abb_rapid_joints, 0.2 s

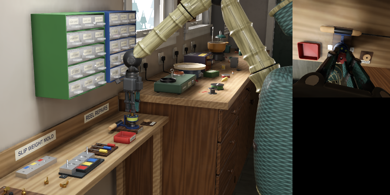R joints 156 14 -8 107 -13 -47 24, 691 -391 113, 1 -1 -100, -48 -88 1, 21. Torso joints 410. Camera 536 1450 606, 5 -97 -23, -100 -5 1
MoveAbsJ [155.5,13.6,-7.9,106.5,-13.3,-47.2,24.4], vmax, fine, tool0;
g_MoveTo 21.1;
Set_torso [410.0];

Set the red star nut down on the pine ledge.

MoveAbsJ [156.2,19.2,-3.4,106.2,-22.1,-49.5,7.4], vmax, fine, tool0;
g_MoveTo 0.0;
Set_torso [410.9];
